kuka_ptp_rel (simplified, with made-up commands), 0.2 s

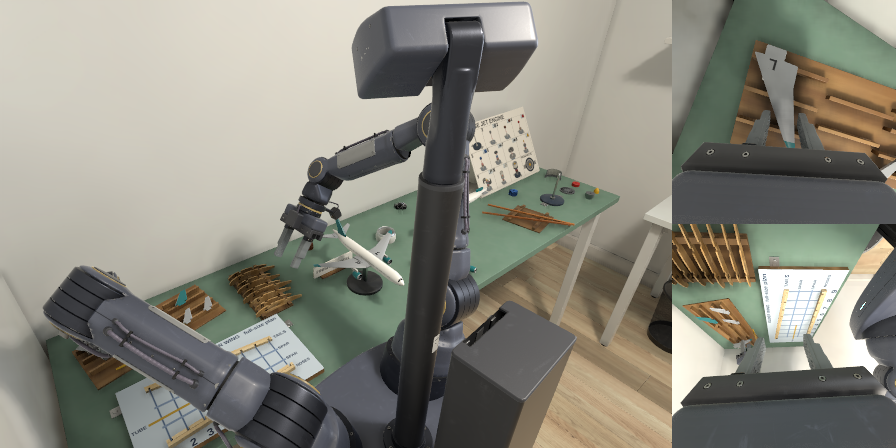R joints -2 20 6 105 18 55 86, 427 -73 227, -2 60 -80, -100 -2 0, 55. L joints 19 55 14 69 -47 45 -146, 641 325 32, 24 8 -97, 31 -95 0, 39. Torso joints 511. Base. Camera -282 389 848, 64 -56 -53, -67 -75 -1

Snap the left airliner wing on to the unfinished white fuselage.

L: PTP_REL {A1 0.03, A2 0.48, A3 -0.10, A4 -0.30, A5 -0.10, A6 -0.22, A7 0.01}
